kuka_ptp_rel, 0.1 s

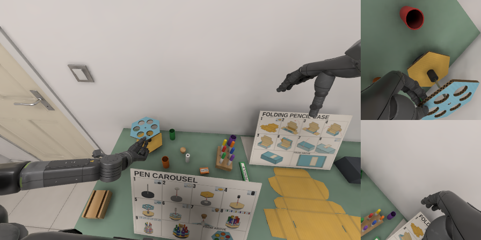R joints 88 70 -51 117 87 -92 30, 404 -300 459, 0 0 -100, 97 26 0, 96, tips 15 -12 123, 21 106 124, 4 106 125, -13 107 122, -28 104 102. L joints 49 66 -93 126 -9 -48 -96, 433 220 151, 95 -30 0, -1 -3 100, 2, tips 15 -38 125, 23 -55 125, 5 -55 125, -10 -43 56, -22 -41 51. Torso joints 396. Base. Head 5 46. Camera 71 7 689, 69 6 -72, 9 -100 0

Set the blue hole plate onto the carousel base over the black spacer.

L: PTP_REL {A1 -0.27, A2 -0.18, A3 -0.02, A4 -0.31, A5 -0.39, A6 0.09, A7 0.23}
L: GRIP(0.0)
